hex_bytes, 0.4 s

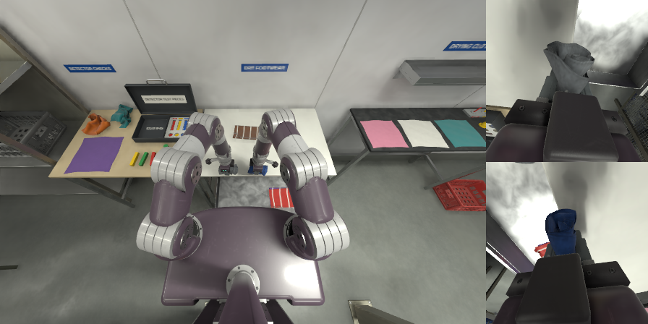R 81 856 439, -2 100 6, 12 -6 99, 30. L -92 857 440, 1 100 5, -7 5 -100, 37. Base. Head 0 60. Camera 1783, 0 87 50, 100 0 0

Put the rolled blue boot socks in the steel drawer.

80080A806800800800B1D8017F68058008008009DB6D47EF7FF800800
